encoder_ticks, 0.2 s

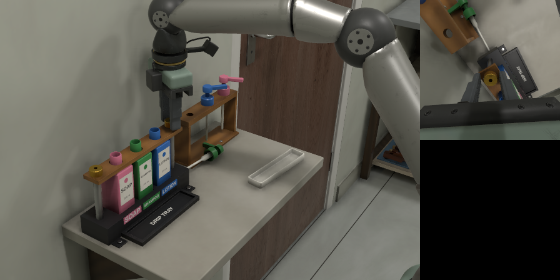R joints 6 34 21 66 -12 83 -50, 632 64 155, 0 0 -100, -89 45 0, 33. Torso joints 380. Camera -46 937 742, 48 -72 -50, -83 -56 2
2117,2430,2288,2797,1916,2990,1483,33,380

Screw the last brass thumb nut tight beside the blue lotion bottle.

2151,2438,2350,2798,1880,2994,1181,33,380
